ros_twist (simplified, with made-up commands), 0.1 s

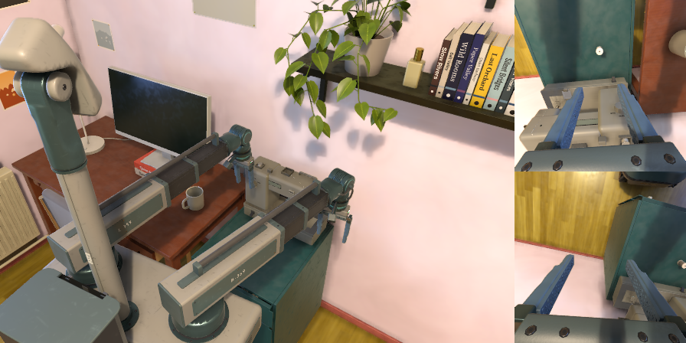R 589 -357 331, 0 0 -100, 0 100 0, 80. L 707 43 332, 10 -2 -99, 14 99 0, 52. Camera -418 -552 1361, 72 34 -61, 44 -90 1

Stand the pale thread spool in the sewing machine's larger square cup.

right_twist: {linear: {x: 0.001, y: -0.002, z: -0.008}, angular: {x: 0.00, y: 0.00, z: 0.00}}
right_gripper: {position: 0.080}
left_twist: {linear: {x: 0.001, y: -0.004, z: -0.011}, angular: {x: 0.00, y: 0.00, z: 0.00}}
left_gripper: {position: 0.052}
